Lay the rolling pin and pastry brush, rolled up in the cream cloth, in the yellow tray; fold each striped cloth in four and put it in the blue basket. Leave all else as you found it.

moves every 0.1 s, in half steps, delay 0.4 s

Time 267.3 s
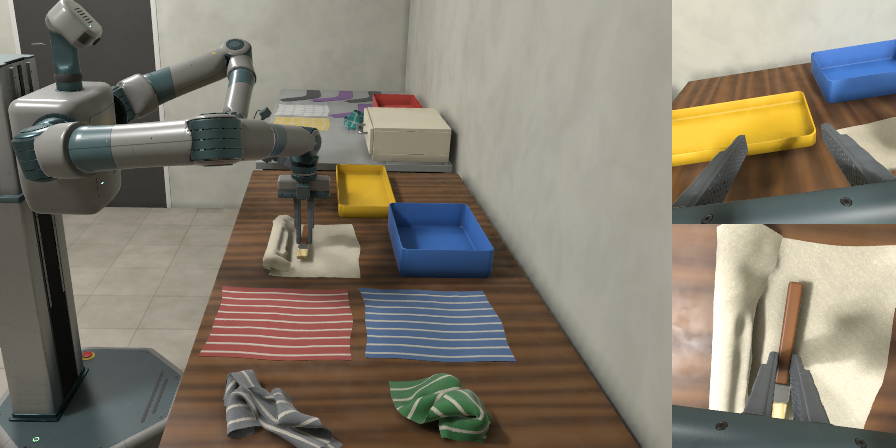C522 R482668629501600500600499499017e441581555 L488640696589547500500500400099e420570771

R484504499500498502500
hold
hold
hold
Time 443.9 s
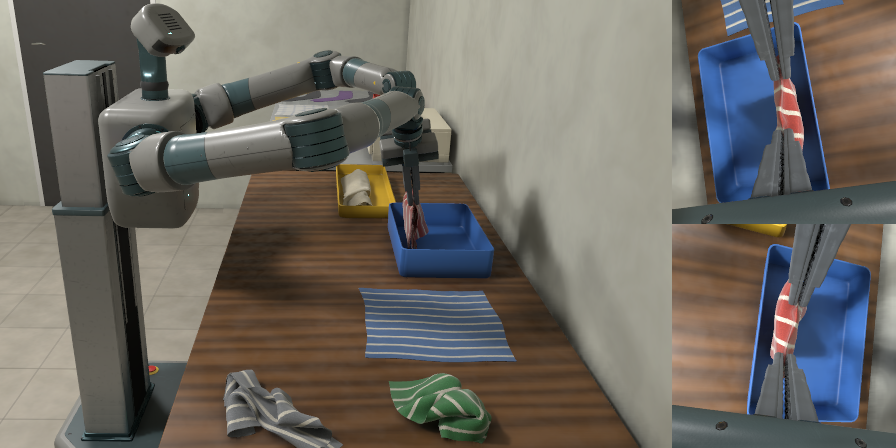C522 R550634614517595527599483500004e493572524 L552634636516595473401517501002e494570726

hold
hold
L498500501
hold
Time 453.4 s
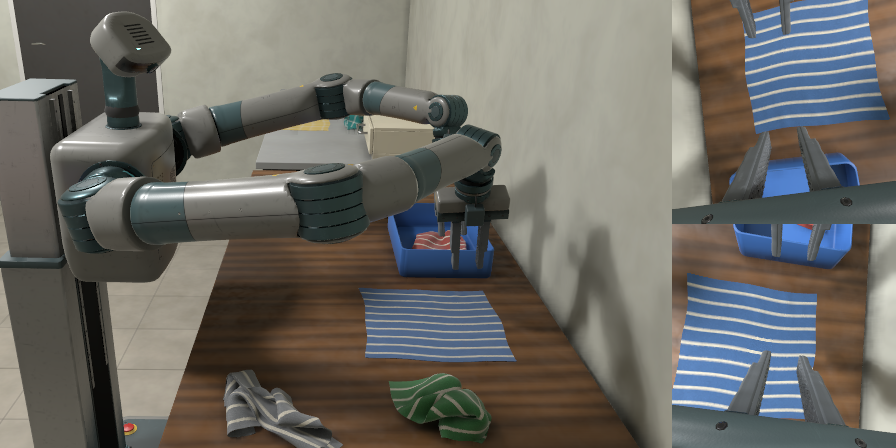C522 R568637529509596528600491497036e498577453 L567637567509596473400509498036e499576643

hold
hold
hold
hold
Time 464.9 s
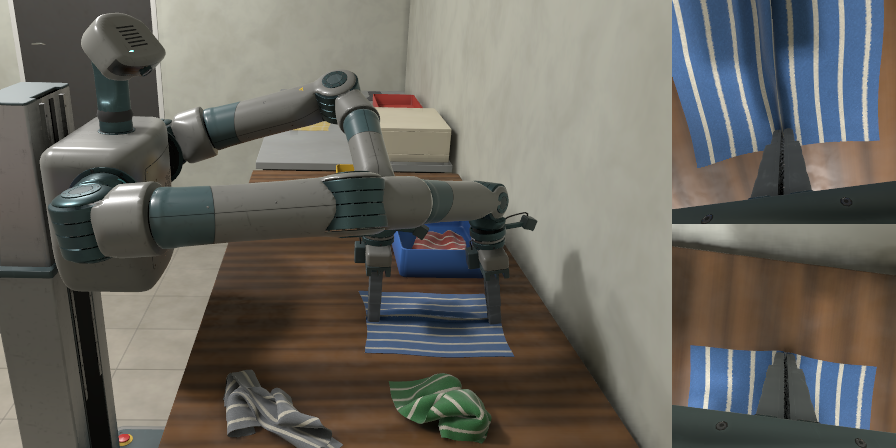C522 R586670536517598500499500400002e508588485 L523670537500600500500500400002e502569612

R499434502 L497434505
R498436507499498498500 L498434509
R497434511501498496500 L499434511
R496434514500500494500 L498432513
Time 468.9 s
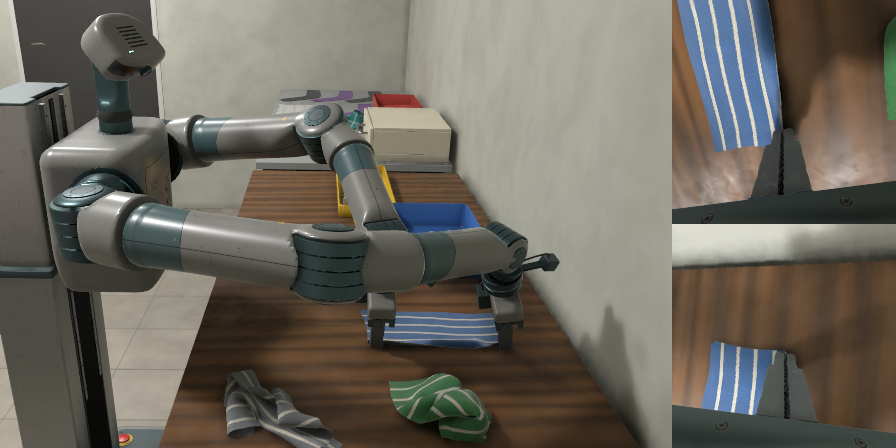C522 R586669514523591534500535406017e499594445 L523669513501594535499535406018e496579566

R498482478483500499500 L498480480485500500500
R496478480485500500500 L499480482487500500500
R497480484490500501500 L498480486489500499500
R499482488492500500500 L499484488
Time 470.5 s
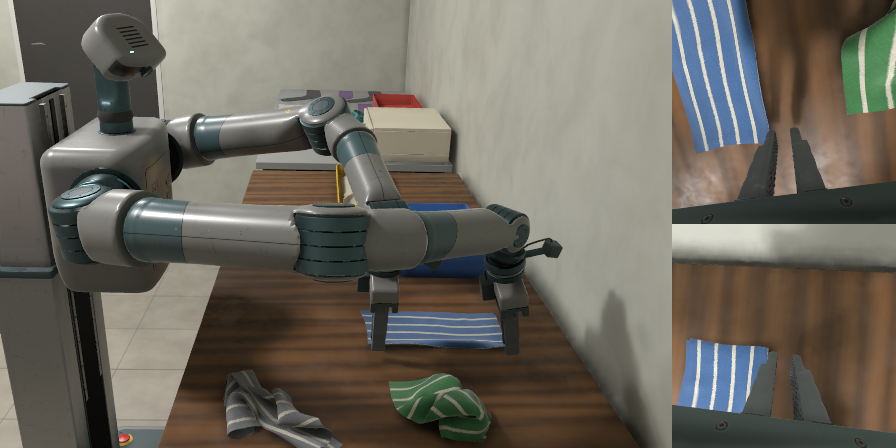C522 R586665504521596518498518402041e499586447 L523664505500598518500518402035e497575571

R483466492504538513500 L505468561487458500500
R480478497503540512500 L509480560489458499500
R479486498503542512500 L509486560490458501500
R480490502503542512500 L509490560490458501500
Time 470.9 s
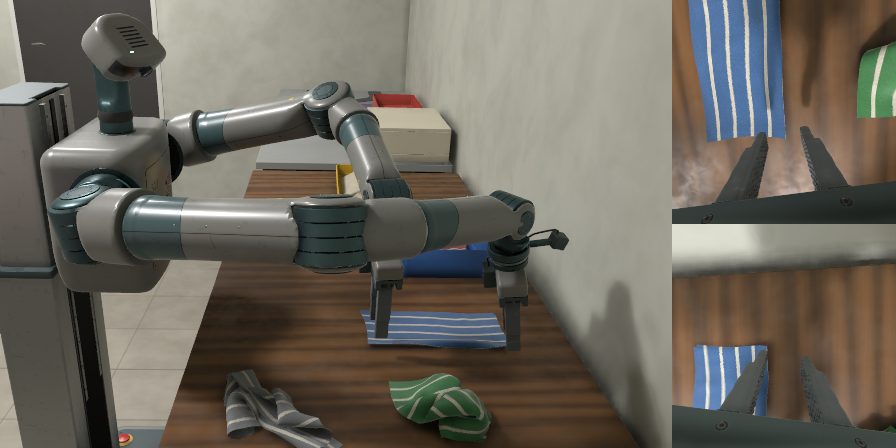C522 R585657502518597517482520404044e499582447 L524657512500599510516510402044e499567586

R479490500503542512500e500486508 L509490560490456501500
R478490502503540512500 L509492558490456501500
R478490502503540512500 L509490558490456501500
R478492502503540512500 L509490558490458501500
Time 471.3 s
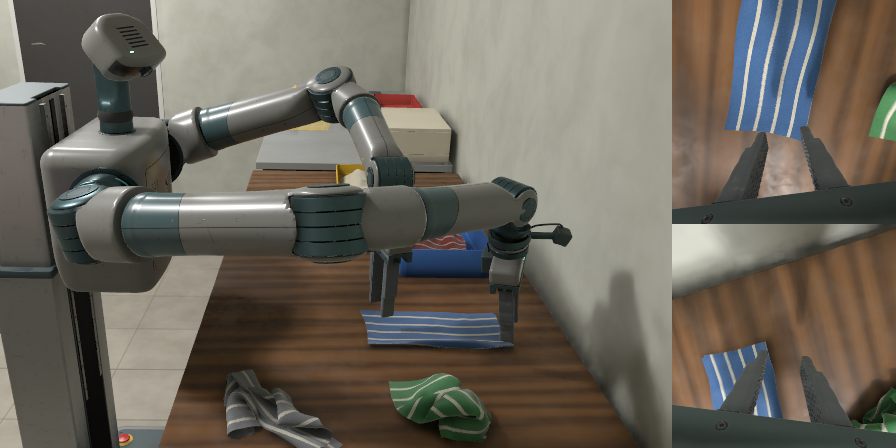C522 R582653501515598515459520411044e498579447 L526654522499600503539504408044e500564599

R478490502503542512500 L511490557492458500500
R478490502503542512500 L512492557492458500500
R474492503503542512500 L517494551492458500500
R469498507503542512500 L522498546492456502500
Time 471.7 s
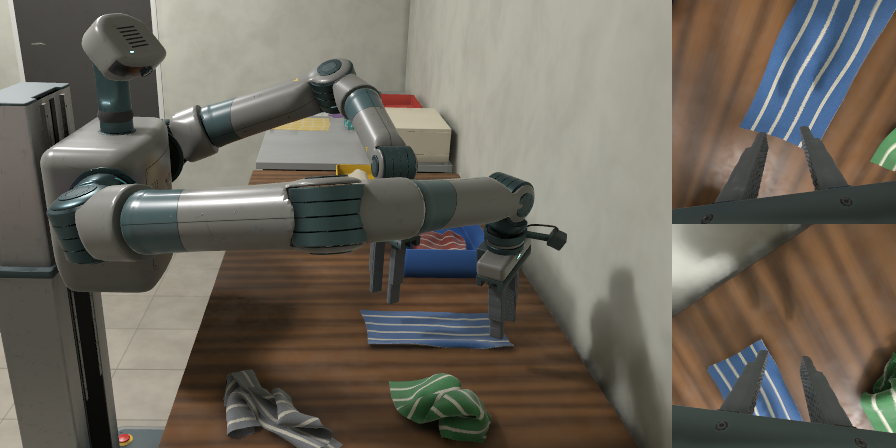C522 R579652501512598514439519423044e497577447 L528652531498600497561499421044e499561611

R460502512501542512500 L529502535494456502500
R454504515501542512500 L537506527497456503500
R451506518500542513500 L541508519497458505500
R447508520500542513500 L546508516499458504500
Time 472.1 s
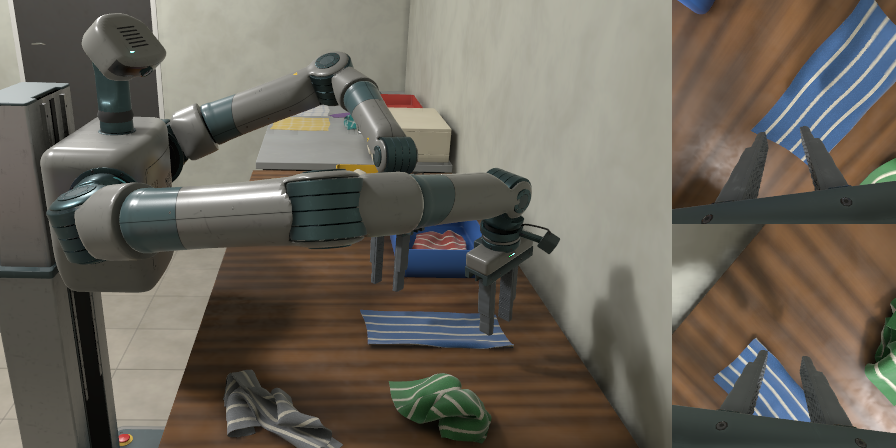C522 R575651501509599514421516441044e497575447 L530651540499600492578495438044e498560622

R447510520500542513500 L546510514499458504500
R446510522501542512500 L548510513499456504500
R445516525501542510500 L548518509499456504500
R442528531499540511500 L551528502499456504500
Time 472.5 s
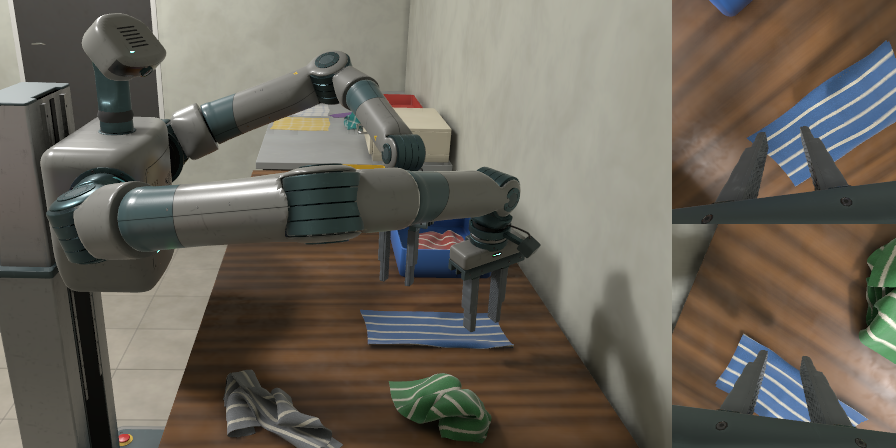C522 R568652503506599512408510462044e496572446 L537652544499599489591496459044e498561623

R448540536499536511500 L545540491501464502500
R459548537498526509500e514506525 L537546483502472501500
R471542529497516505500e513508523 L522540481
L511526488502492499500
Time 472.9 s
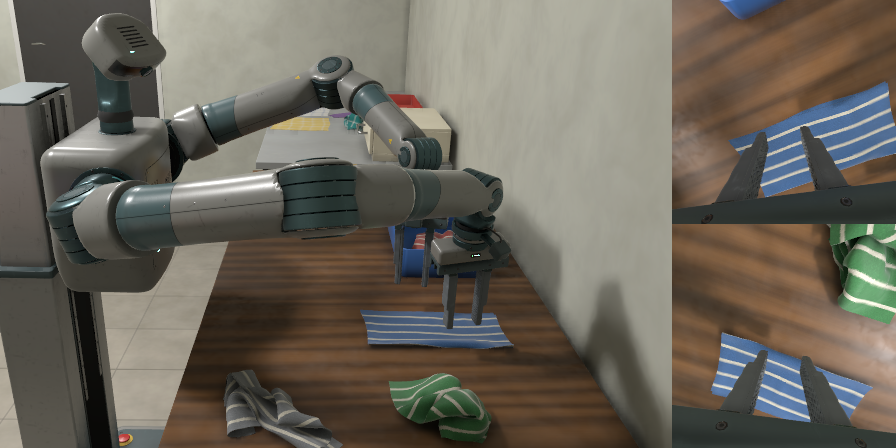C522 R560655507502599512401504485044e495570444 L545655546499599489599499483044e500564621

hold
hold
hold
R499498502
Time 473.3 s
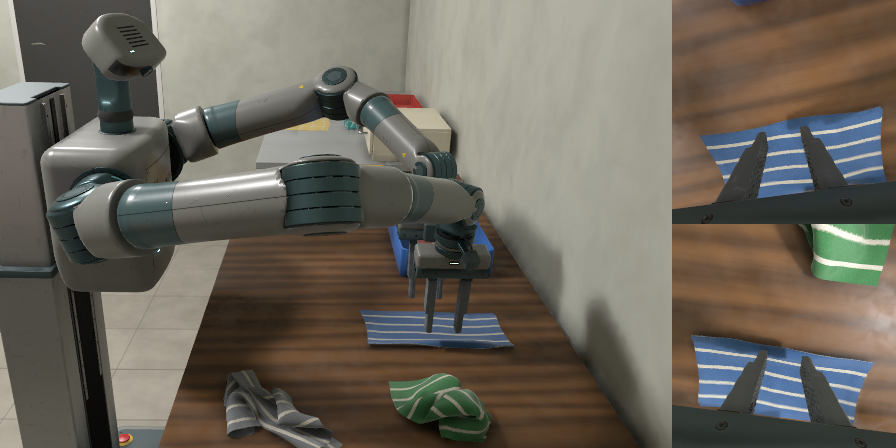C522 R554662513500599510400500500044e496571447 L551662543499599490600501498044e502569615

hold
hold
hold
R499498502
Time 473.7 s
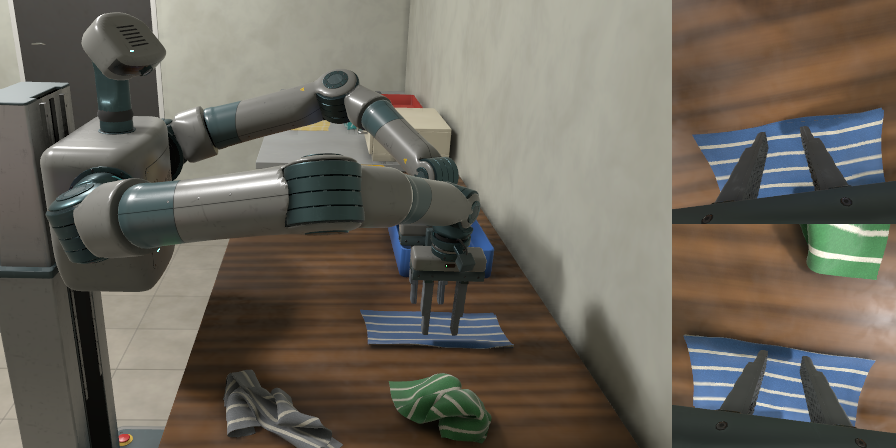C522 R553663513500599510400500500044e496571447 L551663543500599490600500499044e502569614

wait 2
R499504502 L498504501
R499512502498502499500 L498512499502500499500
R499522502496502499500 L497522497504500501500
R497528505494502500500 L497528497506500500500
R497528505 L497528497506498500500
R497524503496500499500 L498522499
L498512499
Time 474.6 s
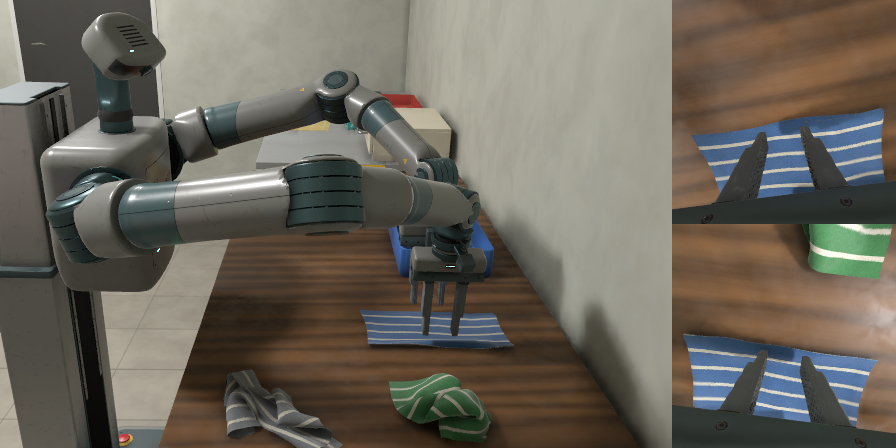C522 R553664513500600510400500501044e497572448 L551664543500600490600500499044e502570613

R496506501 L498504501502500499500
L498500501
hold
hold
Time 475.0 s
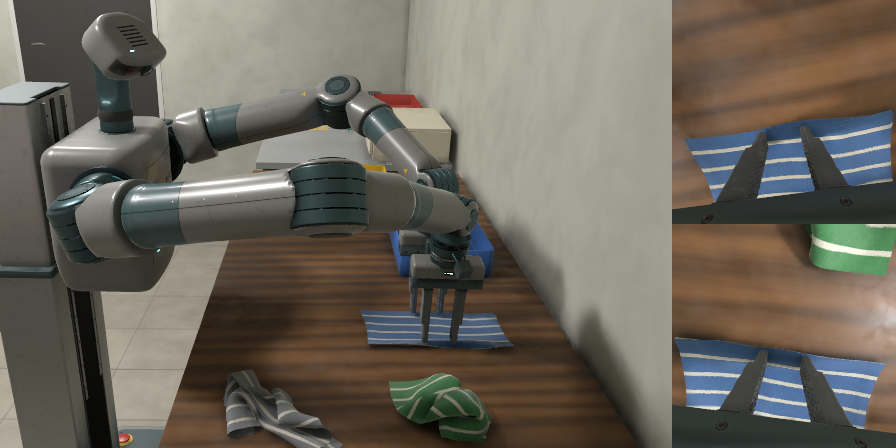C522 R553669514500600507400500501044e498573450 L551669542499600493600501500044e503572611

hold
R499500502 L498500501
R499504502 L498504501
R499506502 L498506501
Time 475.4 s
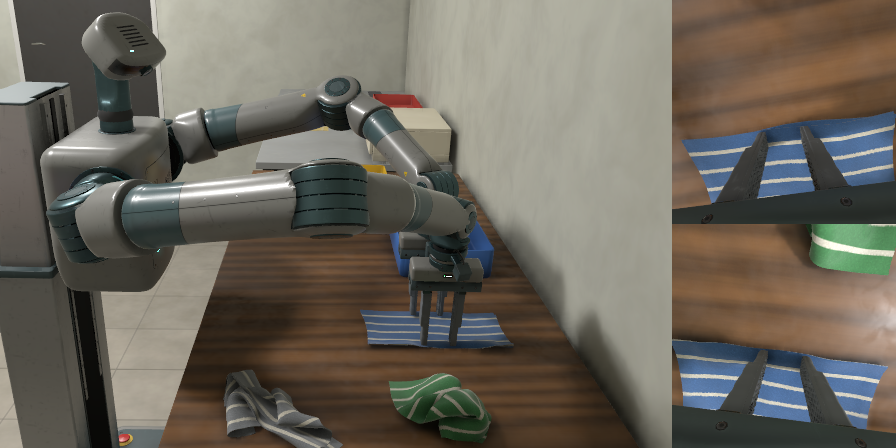C522 R553669514500600507400500501044e498573450 L551669542500600494600500500044e503572610

R498508501 L498508501
R498508501 L498506501
R498508501 L496508501
hold
L498506501
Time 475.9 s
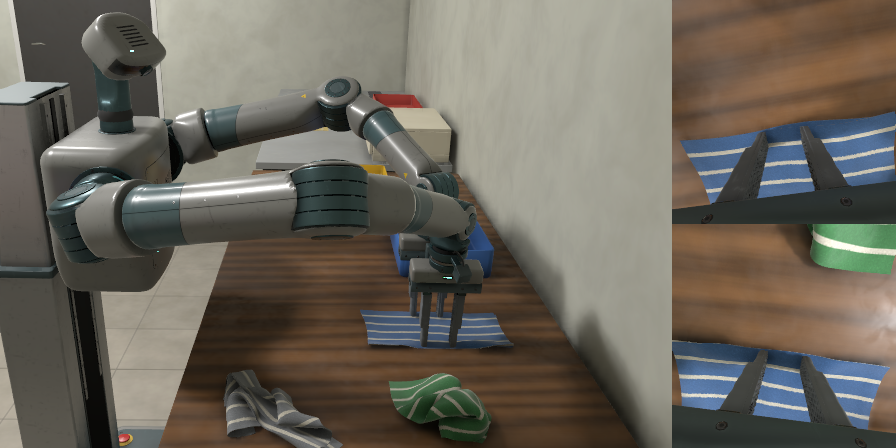C522 R553670514500600507400500501044e498574451 L551670542500600494600500500044e503573610

R498506501
hold
hold
R498506501500500500497 L498506501500500500497
R498504501
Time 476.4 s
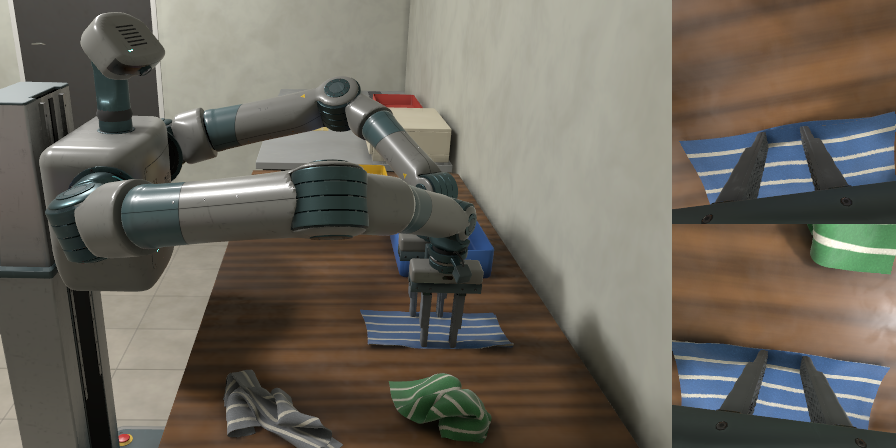C522 R553670514500600507400500501044e498574451 L551670542500600494600500500044e503573610

L496504501498500501497
R498504501500500500497
L496506501498500501497
R498506501500500500497
R498504501 L498504501500500500497
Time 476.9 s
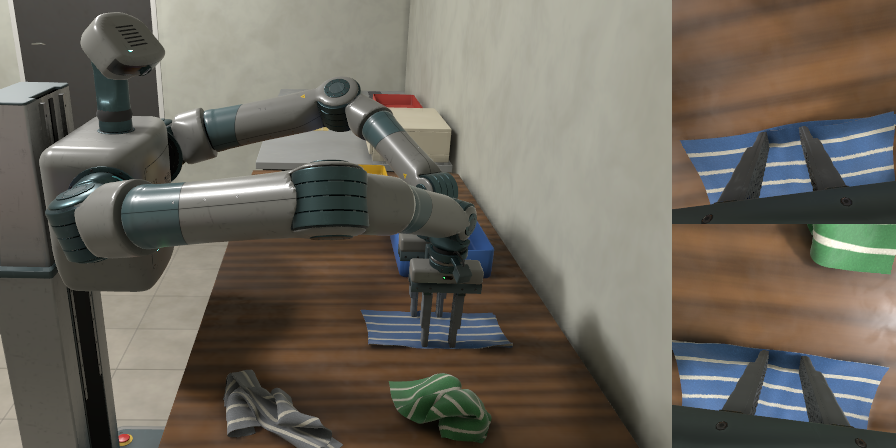C522 R553670514500600507400500501041e498574451 L551670542500600494600500500039e503573609

R498504501500500500497
L499506502500500500497
R498506501500500500497
L499506502500500500497
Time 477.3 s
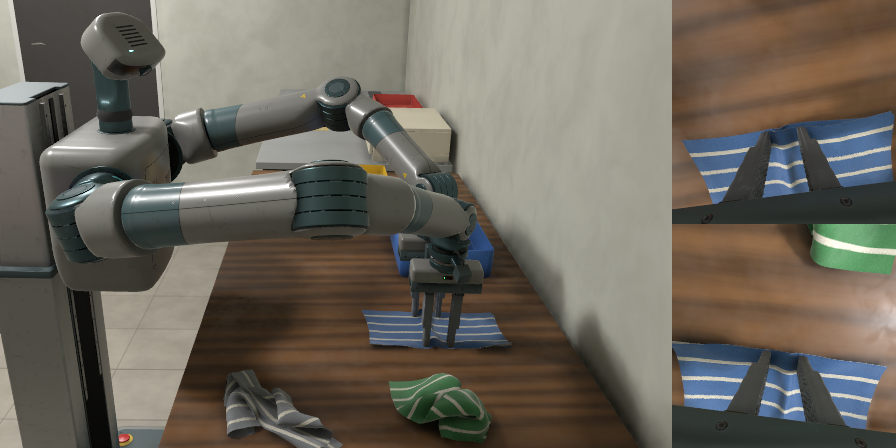C522 R553670514500600507400500501036e498574451 L551670542500600494600500500033e503573610

R498504501500500500497
L498504501500500500497
R498506501500500500497
L496506501500500500497
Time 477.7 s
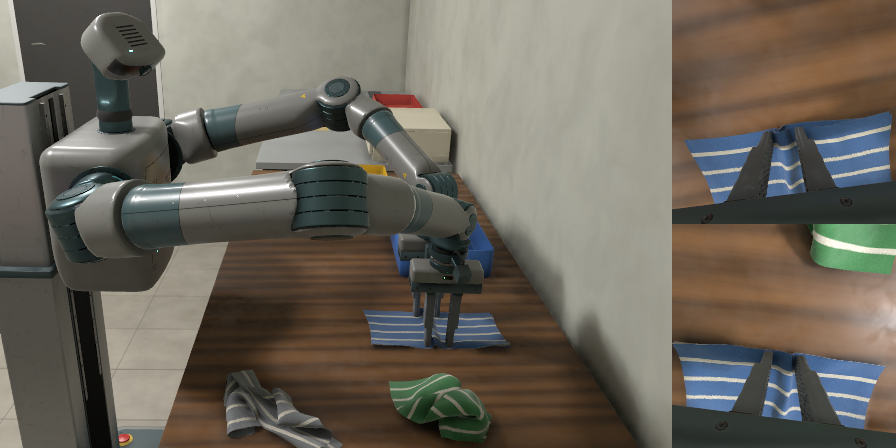C522 R553670514500600507400500501031e499574451 L551670542500600494600500500028e503573610

R496504501500500500497
L498506501500500500497
R498506501500500500497
L498506501500500500497
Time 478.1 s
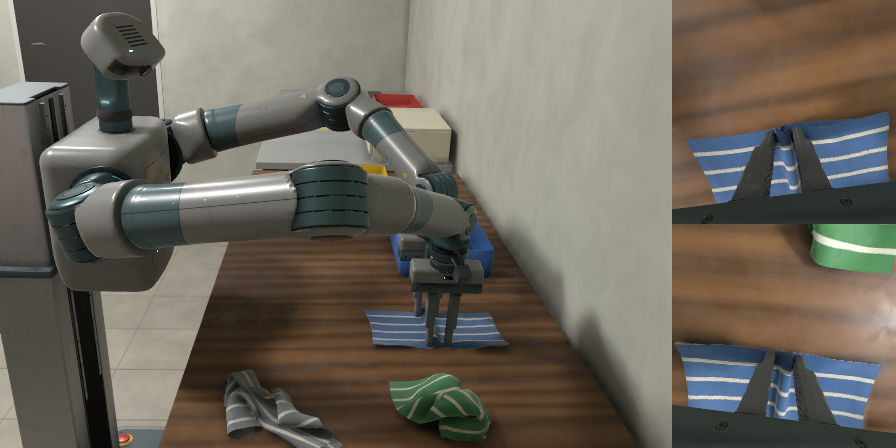C522 R553670514500600507400500501025e499574451 L551670542500600494600500500022e503573610

R498504501500500500497
L499506502498500501497
R498506501500500500497
L499506502498500501497
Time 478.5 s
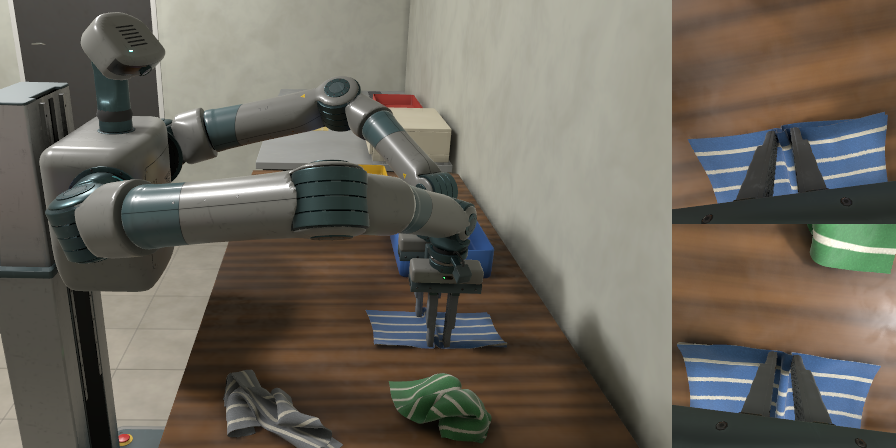C522 R553670514500600507400500501020e499574451 L551670542500600494600500500017e503573610

R498504501500500500497
L498506501500502500497
R498506501498500501497
hold
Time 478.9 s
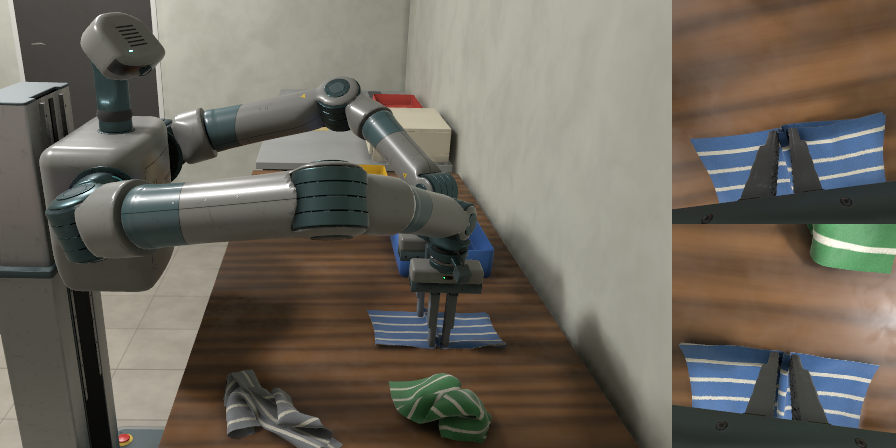C522 R553670514500600507400500501015e499574451 L551670542500600494600500500012e503573610

L498506501500500500500
R498504501500500500497
hold
hold
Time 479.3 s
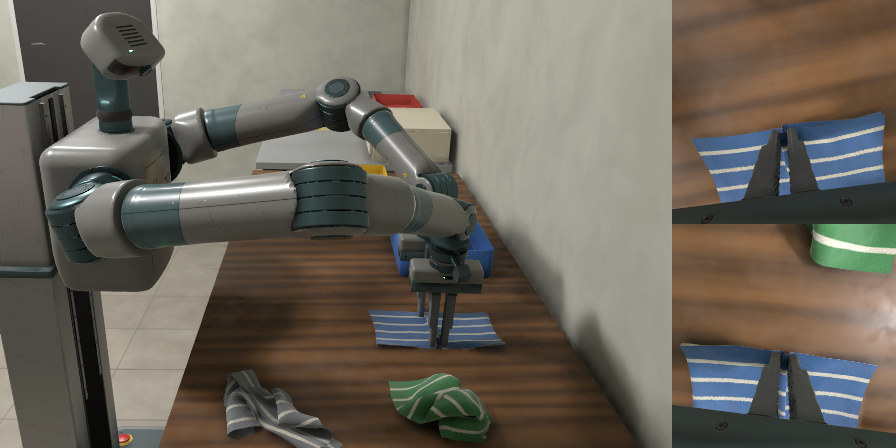C522 R553670514500600506400500501011e499574451 L551670542500600494600500499010e503573610

R498506501
L498504501
hold
R498504501 L498506501
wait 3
R499506502
hold
hold
R498504501
hold
L498506499
hold
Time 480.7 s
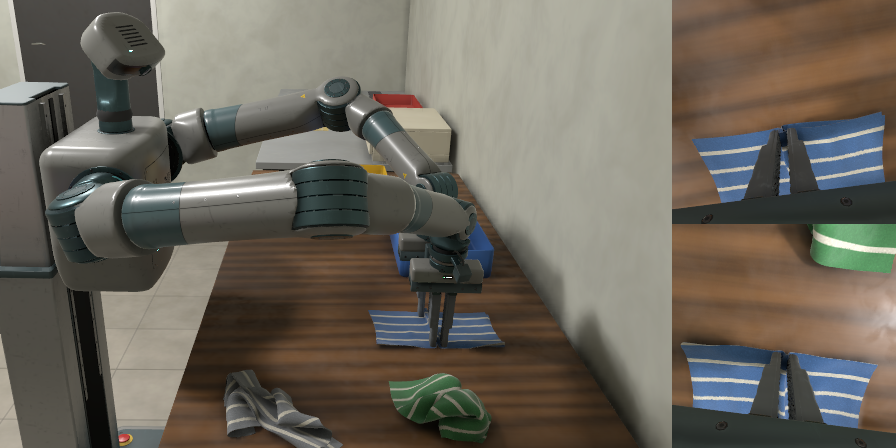C522 R553670514500600506400500501010e499574452 L551670542500600494600500500010e503573610

hold
R498506501500500500496 L498506501500500500496
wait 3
R498506501500500500497 L498506501500500500497
L498506501498500501497
L498506501498500501497
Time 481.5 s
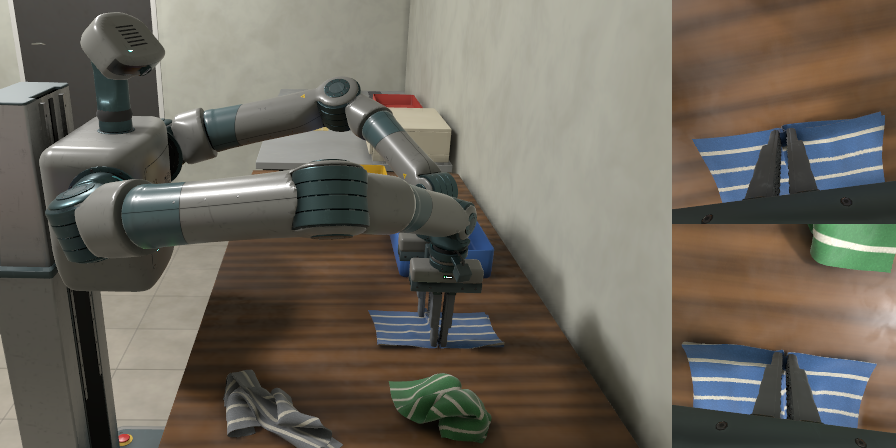C522 R553670514500600506400500501007e499574451 L551670542500600494600500500009e503573610

L498506501498500501497
R498506499500500500497 L498506501500500500497
L498506501500500500497
R498504499 L498504501500500500497
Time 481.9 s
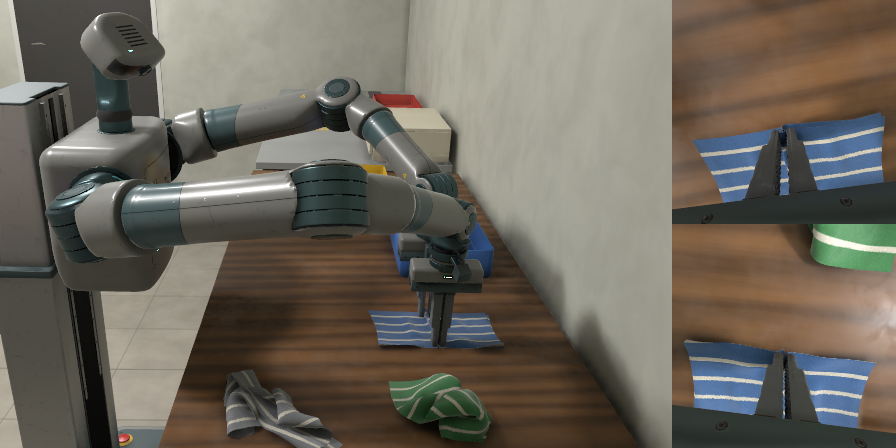C522 R553670514500600506400500501004e499574451 L551670541500600494600500500009e503573610

R498492501 L498492501500500500497
R498478501 L498478501500500500497
R498454501 L498456501500500500497
R496434501 L496434501500500500497
R494424502498498501500 L496424501499500498497
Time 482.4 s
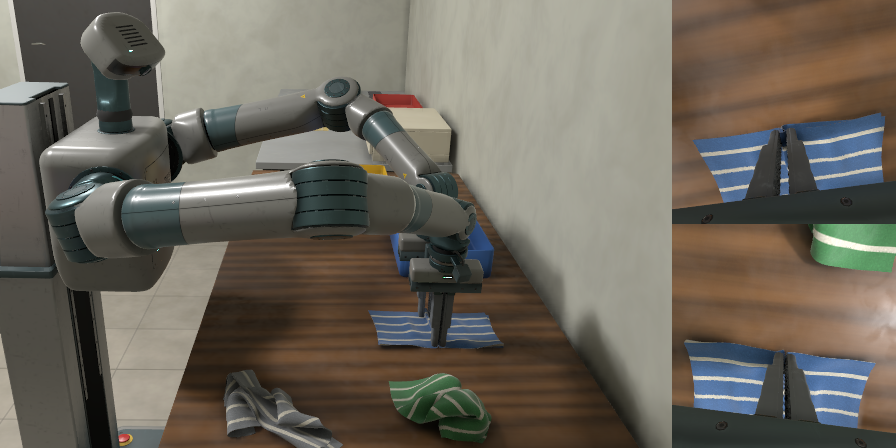C522 R553670514500600507400500501003e499574451 L551670541500600494600500500009e503573610

R496422501 L496422501500500500497
R498422501 L499424502500502500497
R499422502 L500424500500502500497
R499424502 L499424502500500500497
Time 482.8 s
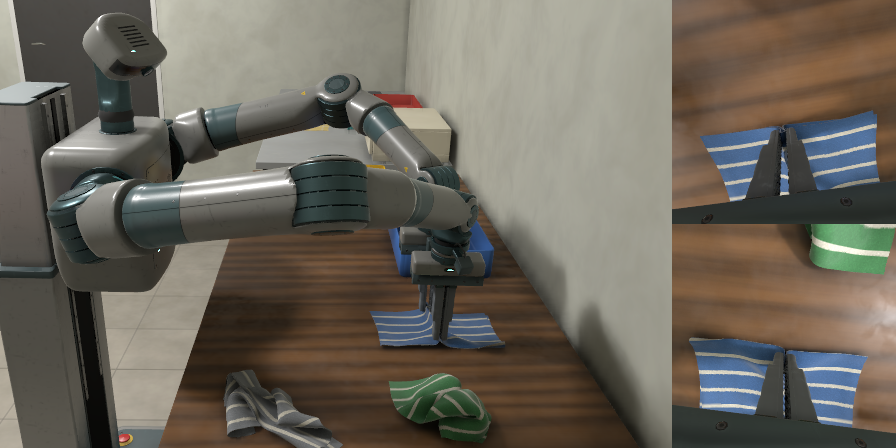C522 R553663514500600506400500502003e497570451 L551663541500600494600500500008e502568610

R497422503 L498422501500500500497
R497422503 L497422503500500500497
R497422505 L497422505500500500497
R496424509 L497424511500500500497
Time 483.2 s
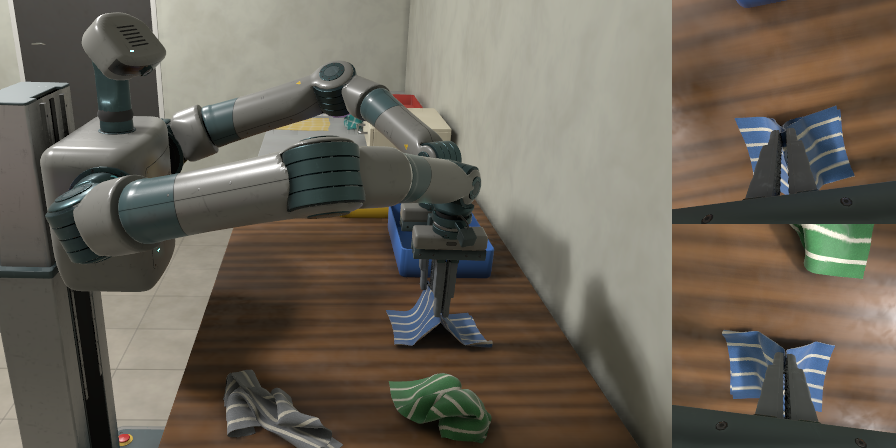C522 R553651514500600506400500501003e495564451 L551651541500600494600500499008e500562611

R497426518 L497426518
R495428526 L495428526
R495432533 L495430533500500500497
R494432537 L494432537
